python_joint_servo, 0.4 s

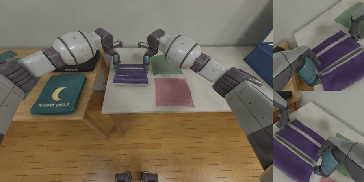R joints 87 29 -67 81 60 -84 43, 798 -79 74, -42 4 -91, 90 8 -42, 40, tips 21 28 153, 30 88 155, 6 88 154. L joints 94 37 -77 81 68 -76 42, 804 156 78, -41 -3 -91, -91 6 41, 40, tips 21 -28 153, 30 -88 155, 6 -88 155. Torso joints 473. Base. Head 0 54. Camera 193 0 624, 58 0 -81, 0 -100 0
right.servo_j([1.524, 0.499, -1.164, 1.405, 1.048, -1.465, 0.758])
right.gripper.move(0.040)
right.move_thumb(0.021, 0.028, 0.153)
right.move_index(0.030, 0.088, 0.155)
right.move_middle(0.006, 0.088, 0.154)
left.servo_j([1.644, 0.640, -1.352, 1.422, 1.195, -1.335, 0.733])
left.gripper.move(0.040)
left.move_thumb(0.021, -0.028, 0.153)
left.move_index(0.030, -0.088, 0.155)
left.move_middle(0.006, -0.088, 0.155)
torso.move(0.473)
base.move(0.000, 0.000, 0.000)
head.move(0.001, 0.950)

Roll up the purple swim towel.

right.servo_j([1.499, 0.541, -1.169, 1.517, 0.956, -1.412, 0.823])
right.gripper.move(0.044)
right.move_thumb(0.021, 0.025, 0.153)
right.move_index(0.030, 0.089, 0.155)
right.move_middle(0.006, 0.090, 0.154)
left.servo_j([1.623, 0.685, -1.354, 1.532, 1.094, -1.277, 0.817])
left.gripper.move(0.044)
left.move_thumb(0.022, -0.026, 0.153)
left.move_index(0.030, -0.090, 0.155)
left.move_middle(0.006, -0.090, 0.155)
head.move(0.001, 0.952)
